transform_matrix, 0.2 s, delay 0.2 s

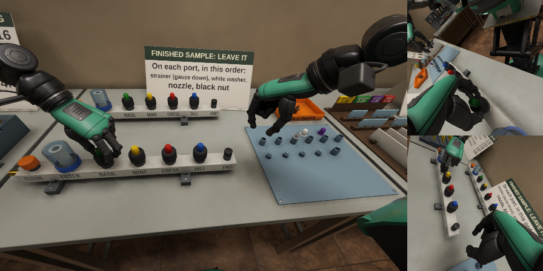R 369 -259 171, 0 0 -100, 82 57 0, 13, tips 15 27 124, 15 66 126, 7 43 74, -10 40 66, -22 39 59. L 465 116 87, 0 1 -100, 55 84 1, 29, tips 13 -25 124, 25 -69 125, 6 -69 124, -10 -40 59, -21 -40 54. Base. Head -19 36. Camera 150 -28 407, 67 -26 -69, -32 -95 5
right matrix: -0.572 0.820 -0.004 0.369 0.820 0.572 0.002 -0.259 0.004 -0.002 -1.000 0.171; gripper: 0.013; thumb: 0.015 0.027 0.124; index: 0.015 0.066 0.126; middle: 0.007 0.043 0.074; ring: -0.010 0.040 0.066; little: -0.022 0.039 0.059
left matrix: -0.836 0.549 0.003 0.465 0.549 0.836 0.005 0.116 0.000 0.006 -1.000 0.087; gripper: 0.029; thumb: 0.013 -0.025 0.124; index: 0.025 -0.069 0.125; middle: 0.006 -0.069 0.124; ring: -0.010 -0.040 0.059; little: -0.021 -0.040 0.054
base: 0.000 0.000 0.000
head: -0.330 0.620

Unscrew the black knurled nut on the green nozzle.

right matrix: -0.572 0.820 -0.004 0.368 0.820 0.572 0.002 -0.259 0.003 -0.002 -1.000 0.171; middle: 0.007 0.044 0.074; little: -0.022 0.040 0.059
left matrix: -0.970 -0.244 -0.004 0.463 -0.244 0.970 -0.013 0.115 0.008 -0.012 -1.000 0.089; gripper: 0.014; thumb: 0.020 -0.054 0.114; index: 0.021 -0.054 0.121; middle: 0.006 -0.057 0.120; ring: -0.011 -0.042 0.057; little: -0.021 -0.041 0.051
